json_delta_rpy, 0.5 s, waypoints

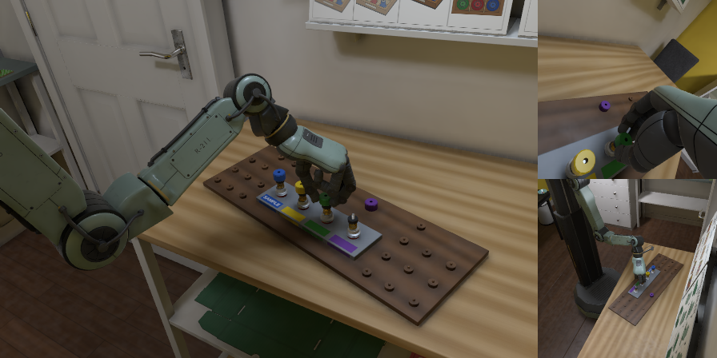R 627 -38 893, 0 0 -100, 69 -73 0, 18, tips 20 37 149, 31 74 150, 8 74 150, -14 51 68. Base. Camera 142 -632 1473, 43 70 -57, 80 -58 -12

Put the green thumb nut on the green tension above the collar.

{"arm": {"position": {"x": 1.4, "y": -0.4, "z": -1.2}, "rotation": {"roll": -0.3, "pitch": 0.0, "yaw": -46.6}, "grip": 0.03, "thumb": {"thumb_x": 2.9, "thumb_y": 19.1, "thumb_z": -5.3}, "index": {"index_x": -1.8, "index_y": -9.8, "index_z": -3.0}, "middle": {"middle_x": -0.5, "middle_y": -9.4, "middle_z": -3.7}, "ring": {"ring_x": 0.0, "ring_y": -0.2, "ring_z": -0.3}}, "base": {"forward": -0.1, "left": 0.0, "turn_left": 0.0}}
